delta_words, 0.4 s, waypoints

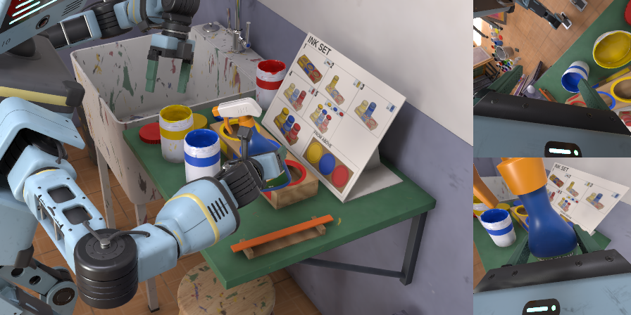R 57 790 1116, 28 30 91, 92 -36 -16, 79. L -170 733 1319, -18 90 -40, 53 43 73, 110. Base. Camera 1854, 0 58 81, 100 0 0

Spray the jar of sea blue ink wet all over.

R right 1 up 24 away 62 tipnear 1 ccw 8 tipright 13 close 10 L right 6 up 2 tipnear 21 cw 28 tipright 15
